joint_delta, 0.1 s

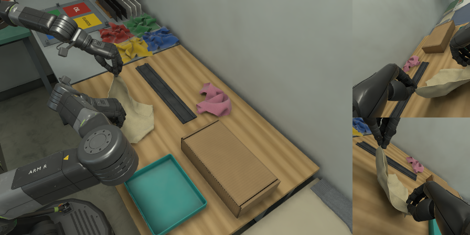R joints 113 22 -104 124 60 -85 112, 428 -21 121, 9 5 -99, 99 -10 9, 0, tips 15 46 121, 22 57 125, 4 55 124, -13 52 122, -28 54 109. L joints 115 54 -103 113 80 -43 32, 515 132 188, 17 -14 -97, -78 58 -22, 0, tips 13 -48 123, 22 -51 126, 5 -52 127, -13 -47 122, -27 -49 109. Torso joints 258. Base. Camera 278 -651 841, 36 55 -76, 84 -55 0

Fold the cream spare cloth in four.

R535550530512542535429500t504521489i498484493m500493497r500500500 L546498512532499425574500t506474485i497521490m500512493r500500500l500500500 T499 B500500500
